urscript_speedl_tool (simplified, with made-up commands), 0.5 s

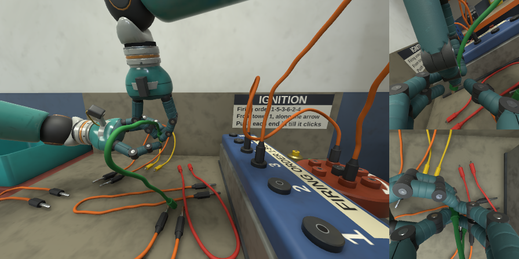R -84 81 304, 5 96 29, 100 -6 1, 2, tips 0 -12 144, 12 6 146, -12 8 147. L -95 96 313, 99 9 4, -2 60 -80, 27, tips 0 22 146, 12 -23 147, -12 -21 147. Base. Head -4 13. Camera 1074, 0 23 97, 100 0 0

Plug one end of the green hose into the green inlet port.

right: speedl(in_tool([0.000, 0.000, 0.000, 0.00, 0.00, 0.00]), a=5)
right: rq_move(255)
right: set_thumb([0.000, 0.000, 0.002])
right: set_index([0.000, 0.003, 0.004])
right: set_middle([0.000, -0.004, -0.003])
left: speedl(in_tool([0.000, 0.000, -0.058, 0.00, 0.00, 0.00]), a=5)
left: rq_move(201)
left: set_thumb([0.000, 0.000, 0.000])
left: set_index([0.000, 0.020, -0.004])
left: set_middle([0.000, 0.000, 0.000])
set_base([0.000, 0.000, 0.000])
set_head([0.00, 0.00])
